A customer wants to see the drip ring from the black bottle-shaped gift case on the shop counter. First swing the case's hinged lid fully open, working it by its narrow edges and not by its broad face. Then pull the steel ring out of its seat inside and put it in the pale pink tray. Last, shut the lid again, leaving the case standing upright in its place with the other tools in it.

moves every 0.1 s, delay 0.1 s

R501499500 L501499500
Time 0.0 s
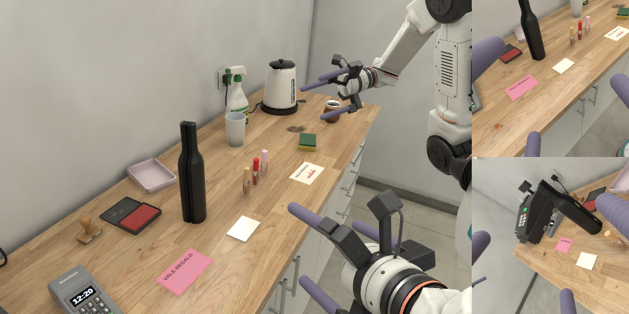C531 R554592484409515461462508592116e610519435 L530593344467535588593494537116e640558247

R501497500 L501497500
R501491500e499492500 L501491500e498492500
R502483500e498483501 L502482500e498483500
R502477500e499479499 L502476501e499478501
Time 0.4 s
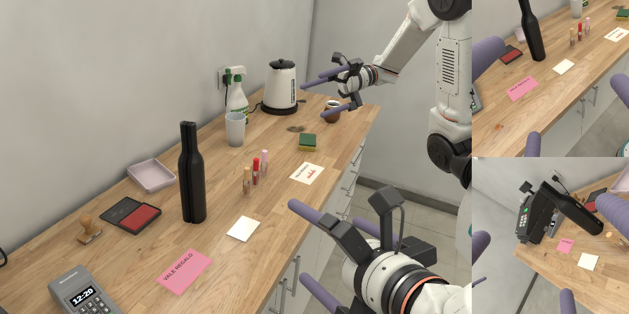C531 R554589484409515461462508592116e610517435 L530590344467535588593494537116e640556247

R502473501e503479495 L502473501e499477502
R501476500e502480497 L501476500e499479501
R501479500e499481500 L501479499e498481500
R501479500e498481500 L501480500e498481500
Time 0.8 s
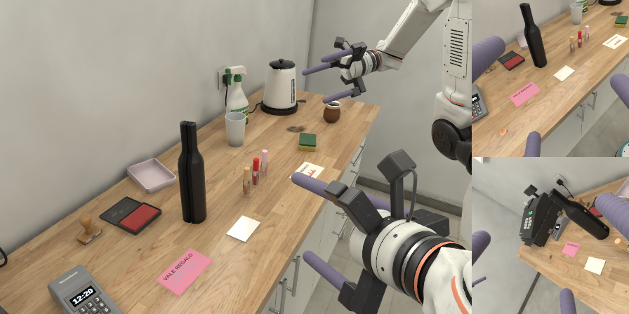C531 R554577484409515461461508592116e611505434 L530578344467535588593494537116e640544248

R501479501e498480500 L501479501e498480501
R501481501e497480502 L501481501e498480500
R502487500e494482505 L502486500e497484499
hold
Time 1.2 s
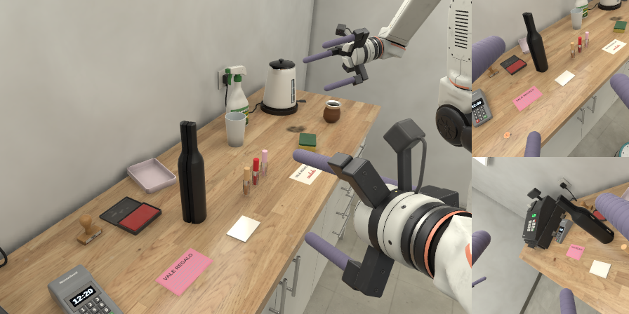C531 R554570484409515461462508592116e611498434 L530571344467535588593494537116e640537248

R501499500 L501499500
hold
hold
hold
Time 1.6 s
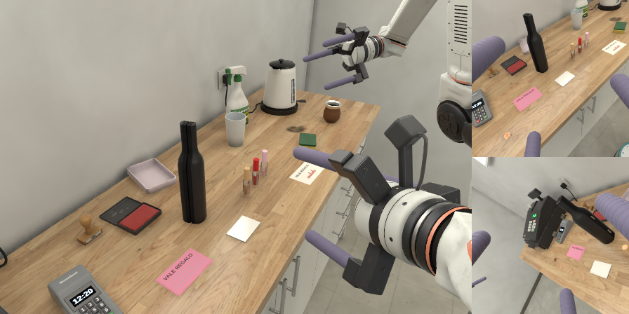C531 R554570484409515461462508592116e610496435 L530570344467535588593494537116e640535247

R495501501504500500500 L500499499497501504500
R486503501509500500495 L498500497494501508495
R479505501512501500500e476509484 L496501494492501512500
R475506502514501500491e471512481 L496501493491502514491
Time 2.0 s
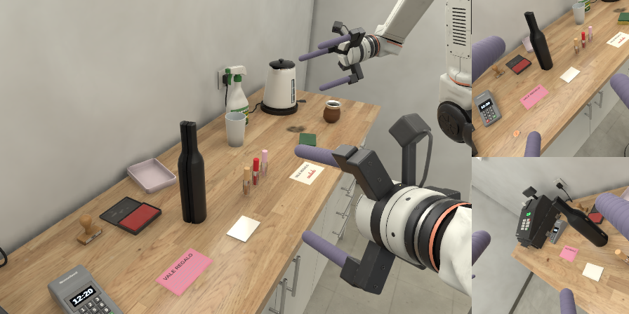C531 R550571484409518462462499592115e607497433 L529570343465537586593504536114e640535247

R474506502515501500500e472515479 L496500493490502515500
R474506503516502500497e473517476 L496500493489502515497
R475506503516501501500e474517477 L496500493489502515500
R475506503515501501497 L497500494490503515496
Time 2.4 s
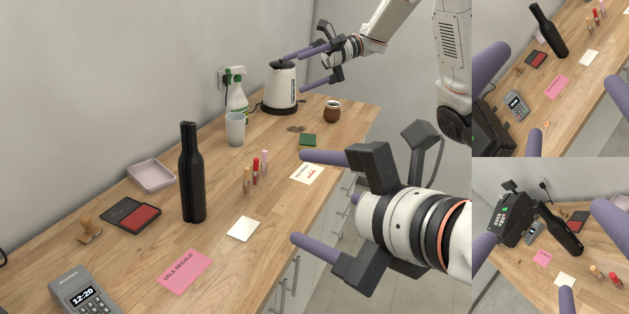C531 R537574485409527469463477590104e595503424 L526571340459542581590531530104e642534247

R474506503515501500500e481516478 L496500494489503514500
R474506502516501500497e487513479 L496501493489502514497
R476506502516501499500e490512479 L496500493489502514500
R477506501515501499496e491512479 L496500493488503513496
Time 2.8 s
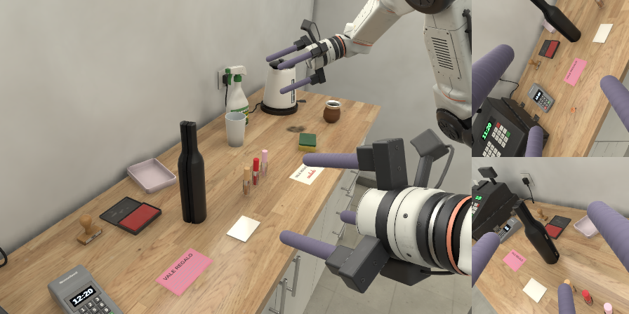C531 R525578486409533477463456582098e587510415 L524572337452545575582554519097e643533247

R478505500515501498500e493512479 L496500493488503513500
R480505501514501498500e495511481 L496500494489503512500
R489503500508501499500e503502491 L498500496493502508500
Re511492502
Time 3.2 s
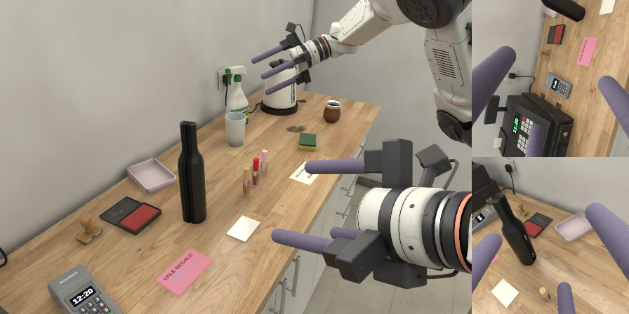C531 R515580486409540485462441571094e584514408 L522572334447548570571571504093e644532248

R502498501500500500500e514488507
Re515487508
Re515487509
Re515488509
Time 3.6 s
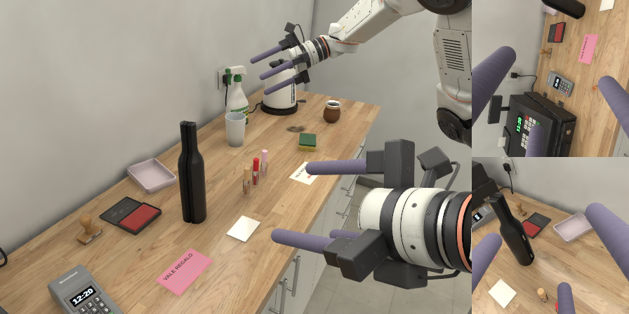C531 R515580486409539485463440571094e590509410 L522572334447548569570571504093e645532248

Re516489510
Re516489510 L501499501
R499500500502500499497e511492506 L501498500498500502497
R491503499508500497500 L499499497493501506500
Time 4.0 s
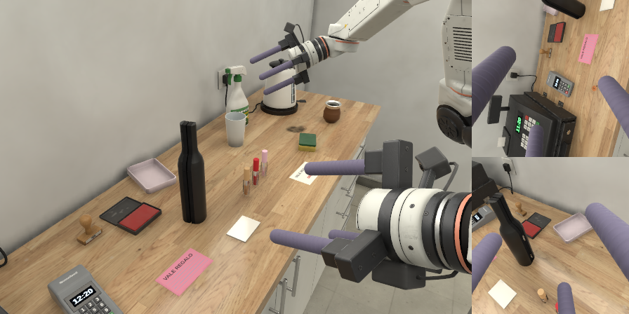C531 R514580486410540486462440570094e599503416 L522572334446549569569572503093e645531248

R486504498511500497500 L497500495491502509500
R490503498507500498500e496505491 L497501496494502506500
Re507496504
Re511493509
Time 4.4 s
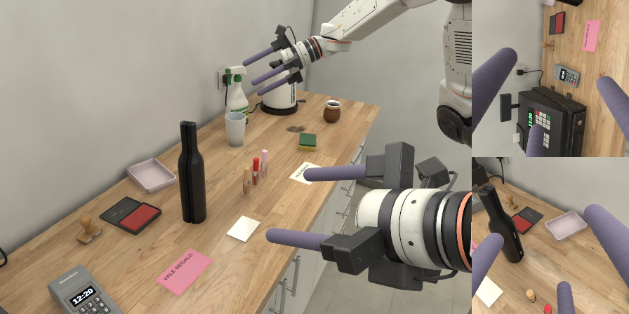C531 R510582485411544490460434563091e597505412 L520573332444550566563578494090e645531249

R502499501500500500497e509494508 L504497502499500501496
R495501499505500498500 L501499499495501505500
R486504496510499496500 L496501495491503509500
R488503496508499496500e492507487 L495501494493502506500
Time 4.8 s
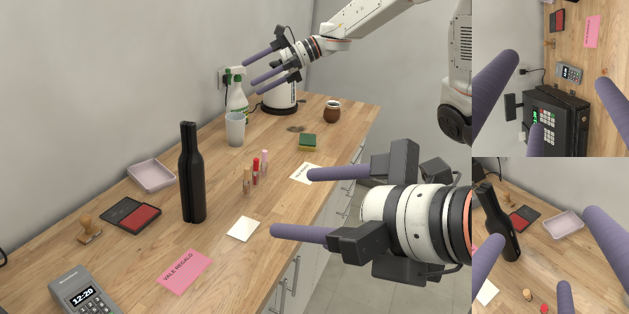C531 R508582485412546492458431560088e600503413 L521572332442551564558581489086e646530249

R496501499e504498501 L498501497497500502500
Re510493508
R504498502500500501496e510492510 L505497503499500501497
R498500499504500498500e501499498 L502497500496502504500
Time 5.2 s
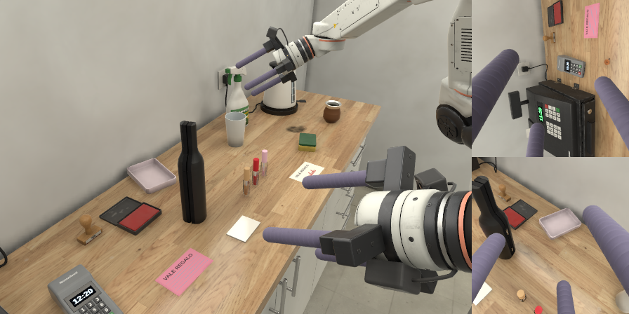C531 R506583484413549494457429556088e602502413 L520573331441552562555582484086e646529249

R488504496510499495500e493507485 L497500495491503508500
R487505494509499495500e496505490 L495501493491502507500
R495502497504500498500e505498502
Re509493509
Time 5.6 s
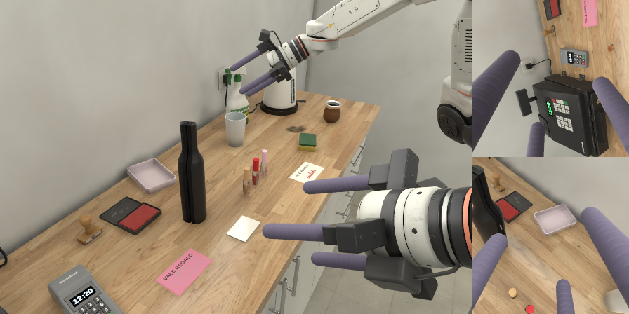C531 R501585482416554498452427548084e601504410 L518573329438553558547584474083e646528250

Re510493512
R499499500503500498497 L502499500497501503496
R491503495508499494500e494506488 L497501496491503507500
R488504493509499494500e496504491 L495501494490503507500
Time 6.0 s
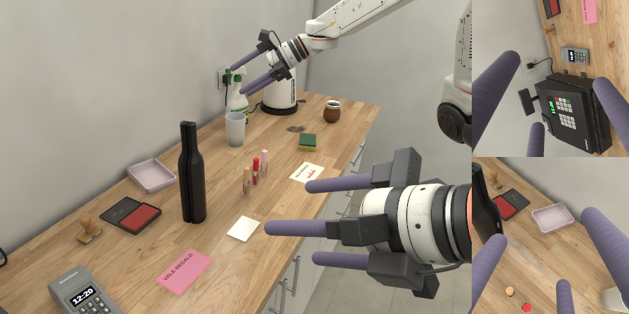C531 R501585482417556501450426545082e605502412 L519573329437553557544585470083e647528250

R494502497505500497500e503498502
Re508494510
Re508493513
R501500500502500499496e503498505 L502498500497501502497
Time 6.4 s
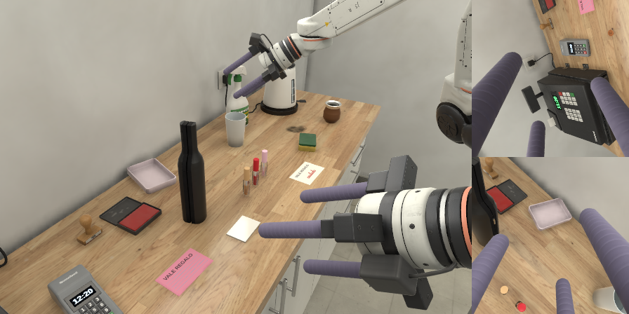C531 R498586480420559504447425539081e606501413 L517574327436554555540584463079e647527251

R492503495508499495500e493505490 L498500496491503506500
R489504493509499494500e492506489 L495501494490503507500
R494503496505500496500e500500502 L497501496495501504500
R500500500e506495512
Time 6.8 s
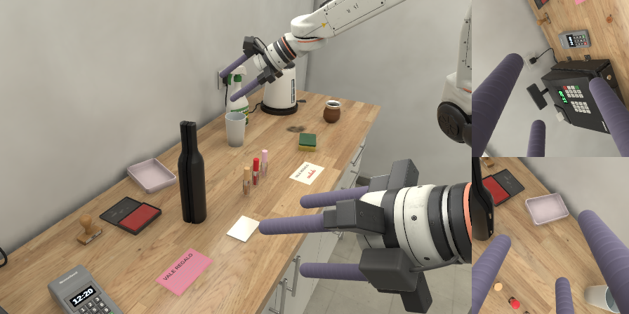C531 R495588478424564509441425531077e607501412 L515574325434555551532582453076e647525252

Re508493515
R500499500503499499497 L502497500496501502497
R492503496508499495500 L498499496490503506500
R487505493511499492496 L494501492486504509500
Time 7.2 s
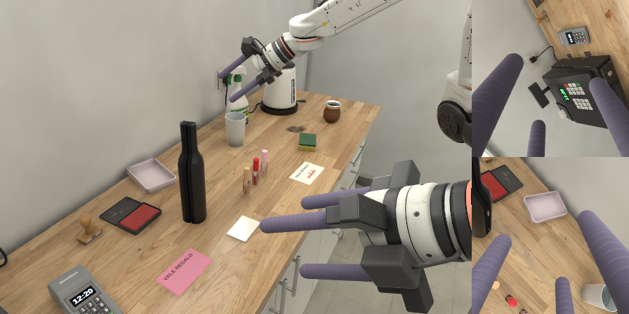C531 R495588479425565511440425528074e609499415 L516573326433555549529581448076e647525253

R487504492510499493500e485513479 L493502491485505509493
R493502495506500496500e492507490 L496501493485505509493
L498499494484504509500
R503498502501500500500 L499497496486504508500
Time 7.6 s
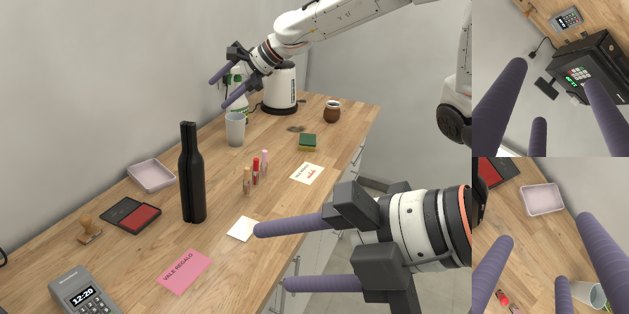C531 R489590475431570519433428519072e603504407 L513575321429556541514569429066e647522255

L499498497489503507500
L498500497492502505500
hold
L500500499500500500497
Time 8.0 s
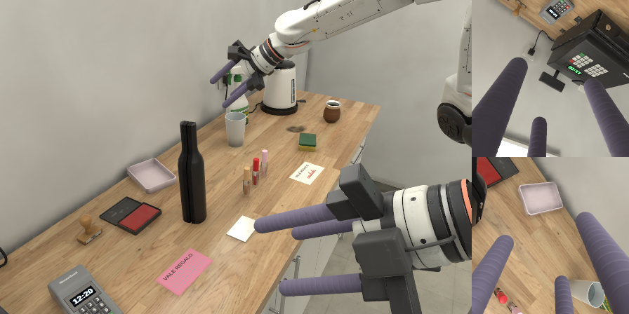C531 R490589476431569519433428518072e603504406 L512574320425556536505558419066e648518259

hold
hold
hold
hold
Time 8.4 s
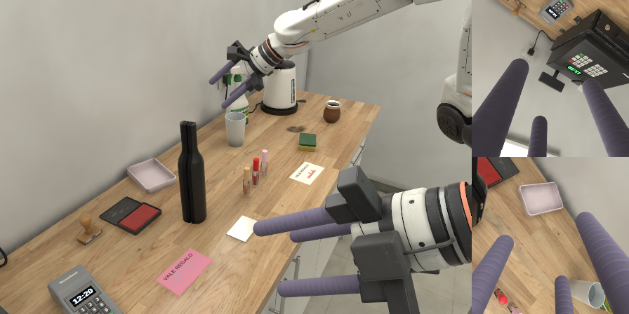C531 R490589476431569519433428518072e603504406 L512574320426556536505559419063e648518259

hold
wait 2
R502499501
R503498502 L503498502
R503498502
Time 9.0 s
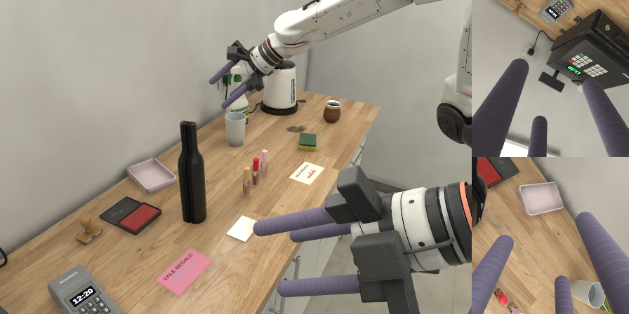C531 R490589476431569519433428518072e603504406 L512575320426556536505559419063e648518259

hold
hold
hold
hold
R501501501
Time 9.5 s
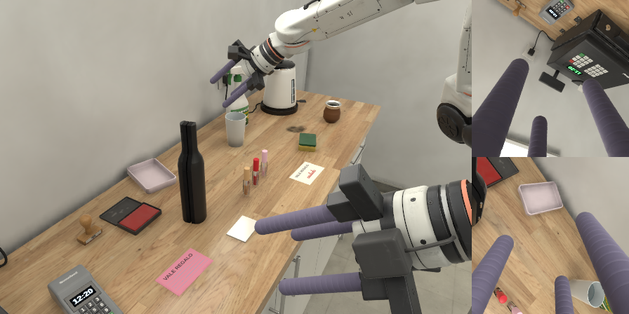C531 R490589476431569519433428518072e603504407 L512574320426556536505559419063e648518259

R501503502
R501505502e497499507
R500506502e497498509
R500508503500501499500e496498510
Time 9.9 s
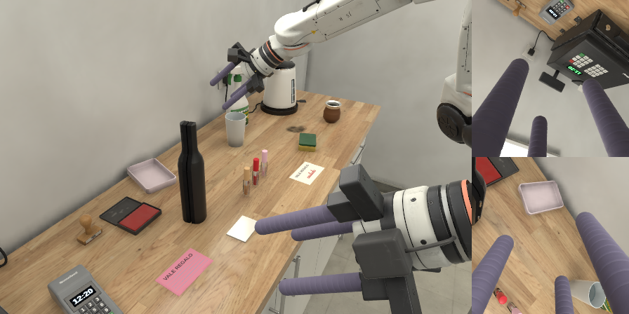C531 R490591477431569519433428518072e603503408 L512574320426556536505559419063e648518259

R500511503e495498512
R499513502500501500500e495498514
R500515502500501499500e494498516
R500516502500501499500e494498518
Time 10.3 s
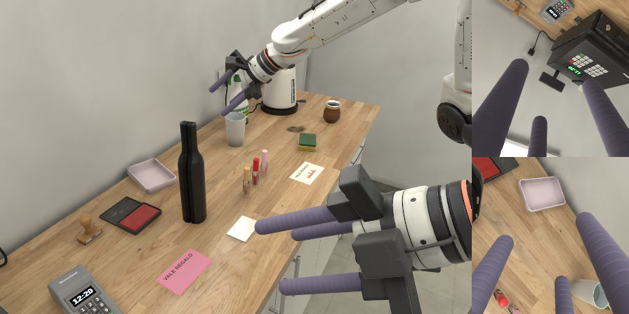C531 R489597477432570520433429519072e602502414 L512574320426556536505559419063e648518259

R500516501501501499500e494498520
R500518500501501499500e494499522
R500518499500501499500e494499524
R501519498500501498500e494500525
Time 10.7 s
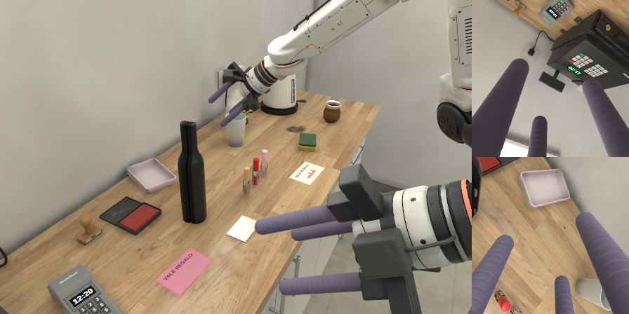C531 R489605478434571522431430520072e600501423 L512574320426556536505559419063e648518259

R501518496501501498500e494500526
R501518494501501498500e494501527
R502517493e495502528 Le497502499
R502516491500501499500e495504528
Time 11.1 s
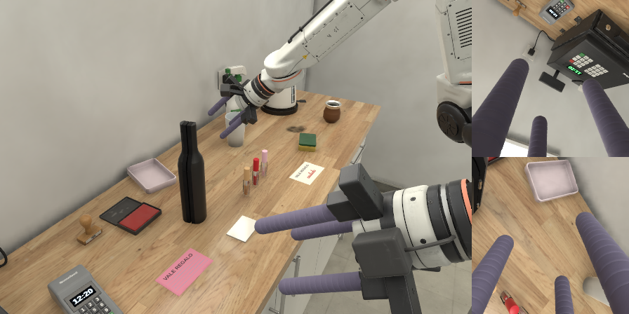C531 R489613476436573524429432520072e599500436 L512574320426556536505559419063e648518259

R502514490500501498500e495505528
R502512489500500498500e495505529
R503511488500500498500e496506529
R503509487501500498500e497508530
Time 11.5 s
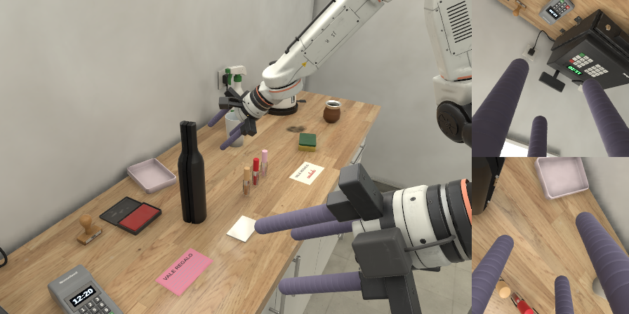C531 R489620471438575525428434520072e598501449 L512574320426556536505559419063e648518259

R503506486e497509530
R503503486500500499500e498509529
R504501487e498510529
R504500487499500498500e498511528
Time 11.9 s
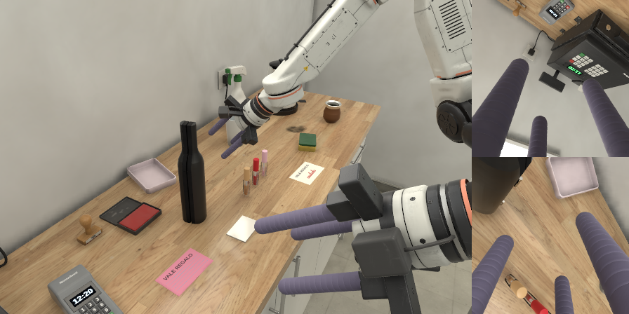C531 R490622464440576525426435520072e598506466 L512574320426556536505559419063e648518259

R504498487e498512526
R504497488500501499500e498513525
R505495489500501499500e498513523
R505494489499500499500e499512521
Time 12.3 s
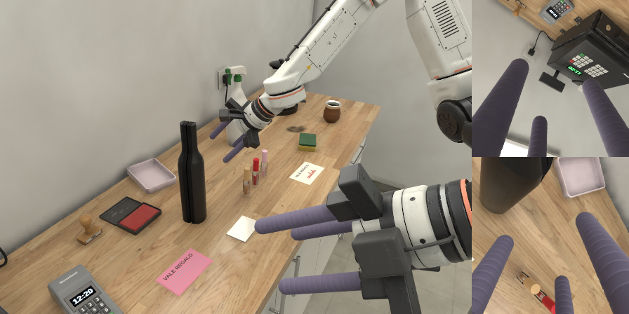C531 R492621459442578525425437521072e598511477 L512574320426556536505559419063e648518259

R505494490499500499500e498512520
R505494492e498513518
R505493493499500499500e499512516
R505492493e499511514
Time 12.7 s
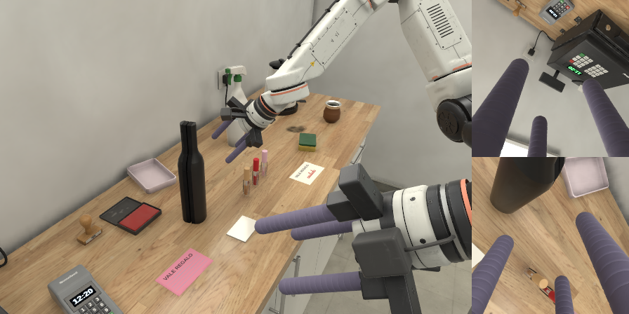C531 R493619455443579525424439522072e599515484 L512574320426556536505559419063e648518259

R504492494500501499500e498510512
R504494496500501499500e497509509
R504495497e498507508
R504495497499500500500e498506507
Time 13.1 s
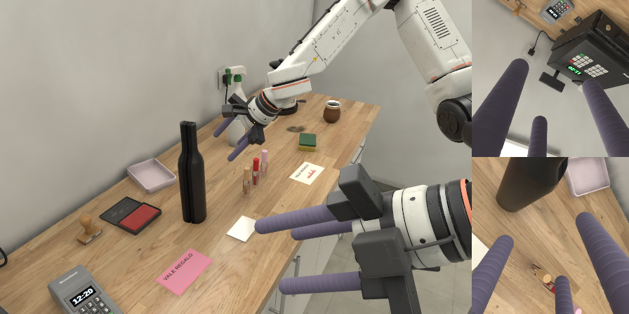C531 R495616453445580524423440523072e599520491 L512574320426556536505559419063e648518259

R503496498e498505505
R502497499e498503502
R502498499e497502500
hold
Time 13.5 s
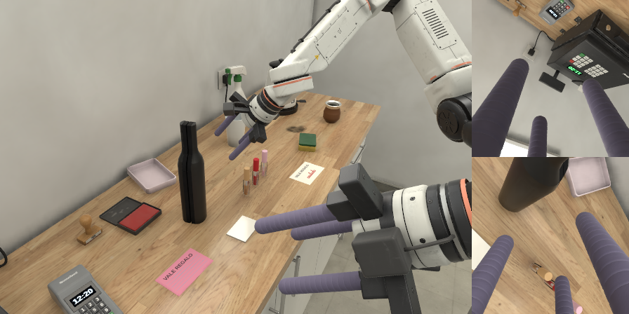C531 R495615452445580524423440523072e599521493 L512574320426556536505559419063e648518259

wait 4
R501498499
hold
hold
R496491497500499503500
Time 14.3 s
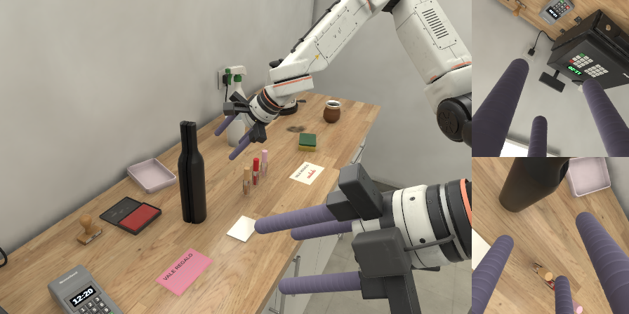C531 R495615452445580524423440523072e599521493 L512574320426556536505559419063e648518259

R490483493501498507497
R485476490502498511500
R482471489502497513496
R480469488502496513500
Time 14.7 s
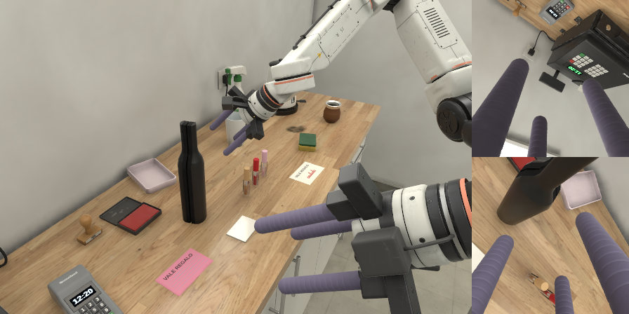C531 R490607449435572523431431520068e600519491 L512574320426556536505559419063e648518259

R481469488502496513500
R484474490502497512500
R488480492501498509500
R495489496501498505500
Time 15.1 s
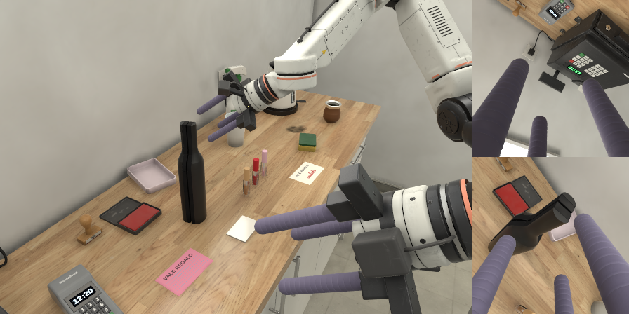C531 R481596444422559522443419515068e600517488 L512574320426556536505559419063e648518259

R500496499
R501498500500500501500
hold
hold
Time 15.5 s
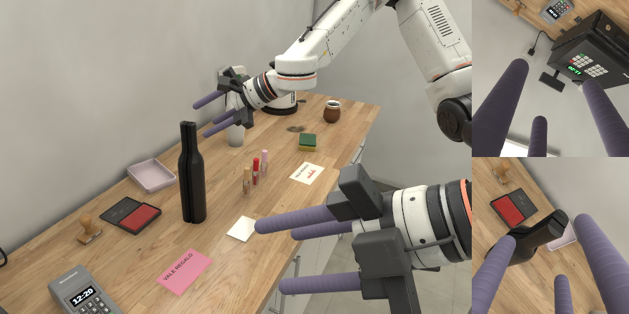C531 R480594443420556521446417514068e600517488 L512574320426556536505559419063e648518259

hold
Re495510508
Re492519517
Re491522519
Re491522517
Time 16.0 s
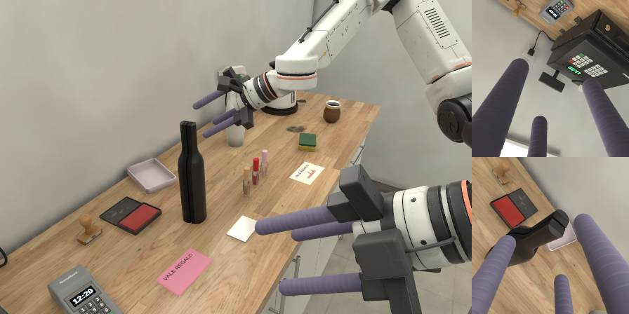C531 R480594443420556521446417514068e598524495 L512574320426556536505559419063e648518259

Re491523516
Re491523515
Re491522513
Re491522512
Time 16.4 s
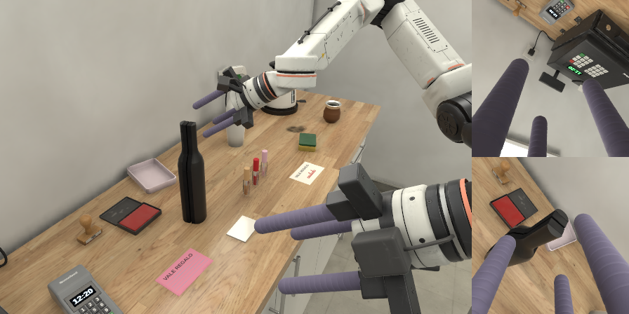C531 R480594443420556521446417514068e595531500 L512574320426556536505559419063e648518259

Re491521510
Re492521509
Re492521508
Re492520507
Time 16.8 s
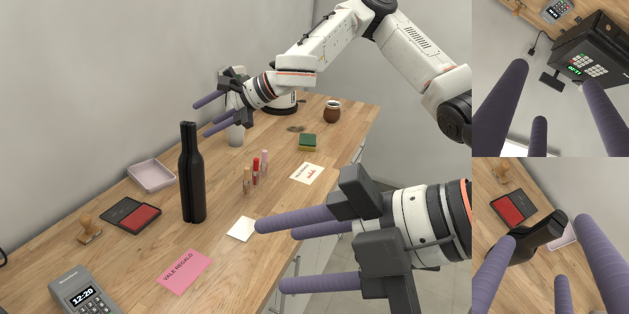C531 R480594443420556521446417514068e592544507 L512574320426556536505559419063e648518259

Re492519506
Re493518505
Re493517504
Re493517503
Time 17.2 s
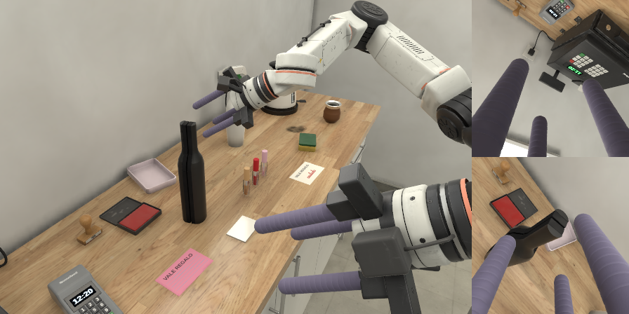C531 R480594443420556521446417514068e589552510 L512574320426556536505559419063e648518259

Re494516503
R501499500
hold
hold
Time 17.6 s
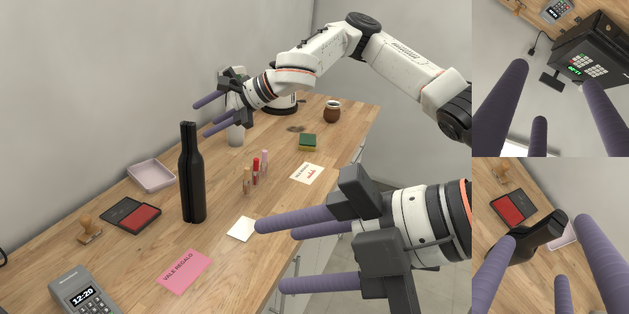C531 R480594443420556521446417514068e588556511 L512574320426556536505559419063e648518259

R489501503500500500484
R476504506500501500480
R476507506
R481507505500500501479
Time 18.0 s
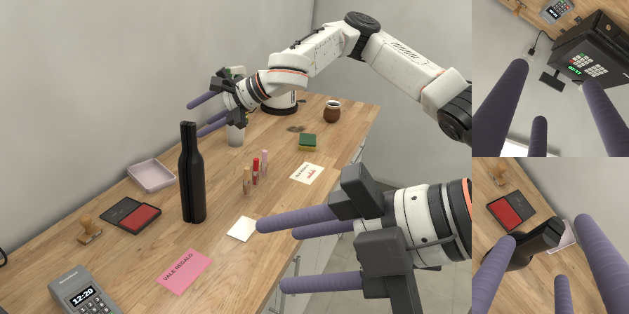C531 R475595445420556522446417515067e586556509 L512574320425556536505559419063e648518259

R485506505
R489506504500500500468
R494504502
R498502500
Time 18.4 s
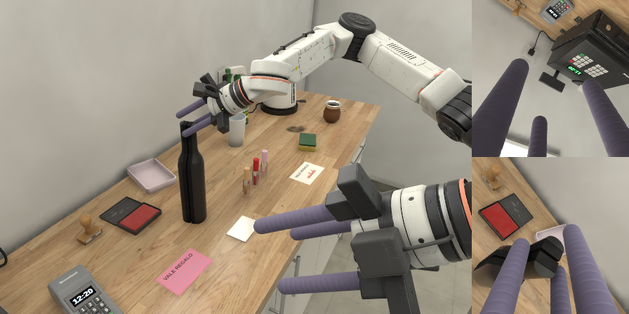C531 R467599447420556522446417515033e583556507 L512574320426556536505559419063e648518259

R499503500
R498503501
R498503501500500500500
R500502501
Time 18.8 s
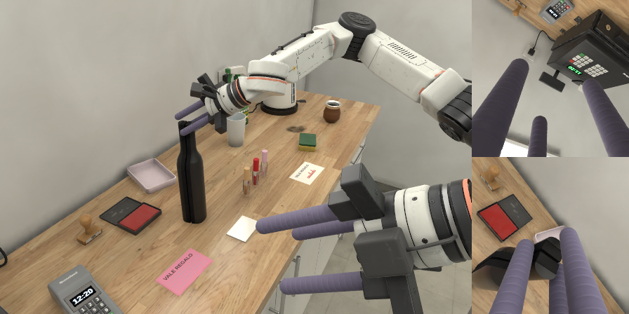C531 R466599447420556522446417514032e582556506 L512574320426556536505559419063e648518259

R501499501
R501496501
R501495500
hold
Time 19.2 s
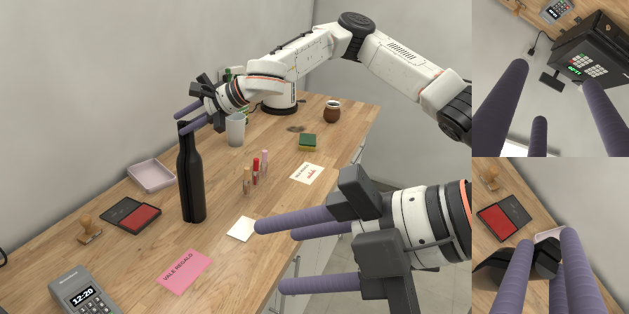C531 R465598447420556522446417515032e582556506 L512574320426556536505559419063e648518259

hold
hold
hold
hold
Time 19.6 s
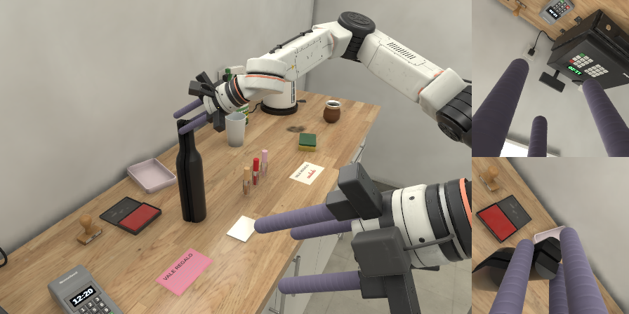C531 R465598447420556522446417514032e582555506 L512574320426556536505559419063e648518259

R502492499 L501499498495502502500
R503486496 L500499497491504504500
R506486483500498501500 L500499496488505505500
R510490469500496501500 L499500494485506505500e495500502
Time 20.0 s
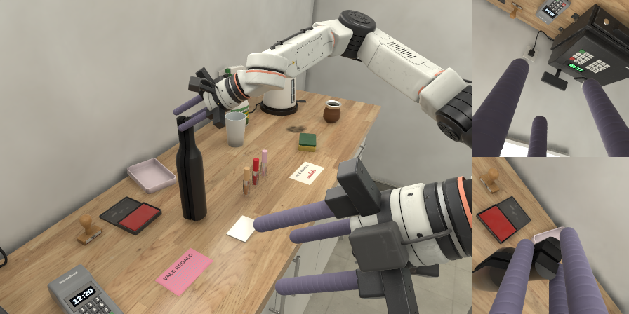C531 R466594444420556521446417514032e582554505 L511574319425557533498548412063e648517260

R512494459500495500500 L498500494484507506500e494501502
R512497454500495500500 L498500493484508506500e495498504
R512498453500494500500 L498499494483508506500e496497505
R513499454500494500500 L499499495483507506500e495497505
